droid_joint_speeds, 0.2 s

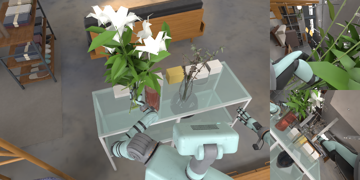R joints 73 82 -78 123 -139 12 -139, 489 -144 1008, 30 36 -88, 57 67 47, 25, tips 47 87 62, 23 121 82, 4 128 86. L joints 2 34 -7 110 58 108 -21, 392 488 1051, 67 43 60, 56 -82 -5, 10, tips 13 -21 103, 17 -49 105, 3 -40 105. Torso joints 256. Camera -234 37 2037, 50 36 -79, 51 -86 -6

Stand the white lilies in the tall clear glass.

[0.00, 0.00, 0.00, 0.00, 0.00, 0.00, 0.00, 0.69, 0.000, 0.000, 0.000, 0.000, 0.000, 0.000, 0.000, 0.000, 0.000, -0.01, -0.03, -0.04, -0.11, -0.04, 0.03, 0.09, 1.00, 0.000, 0.000, 0.000, 0.000, 0.000, 0.000, 0.000, 0.000, 0.000, 0.000]
